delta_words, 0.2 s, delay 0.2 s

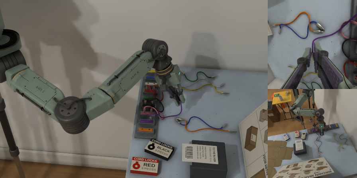R 177 941 1070, 42 91 -3, -87 41 26, 7. Base. Camera 1015, 0 64 77, 100 0 0

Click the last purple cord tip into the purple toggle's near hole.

R left 44 up 18 near 26 tipnear 21 ccw 38 tipright 22 close 7 B500500500
